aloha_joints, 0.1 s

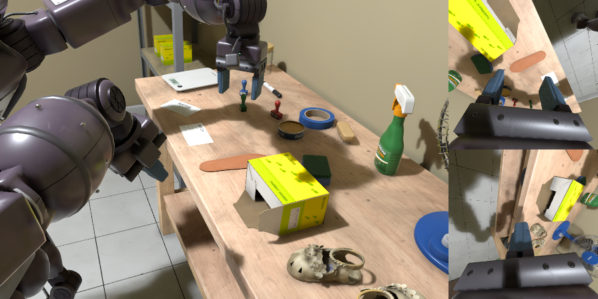R joints 114 76 -65 135 -104 71 -52, 621 -100 193, 40 32 -86, 52 70 49, 0. L joints 142 62 -92 89 -70 89 -55, 765 130 260, 0 0 -100, -93 36 0, 64. Torso joints 84. Camera 755 -665 594, -2 85 -53, 100 4 3
[2.474, 1.082, -1.600, 1.546, -1.220, 1.559, -0.968, 0.68, 1.995, 1.329, -1.128, 2.358, -1.819, 1.242, -0.902, 0.00, 0.084]

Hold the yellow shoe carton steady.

[2.454, 0.998, -1.612, 1.407, -1.230, 1.545, -0.862, 0.68, 1.944, 1.281, -1.144, 2.356, -1.985, 1.221, -0.755, 0.00, 0.084]
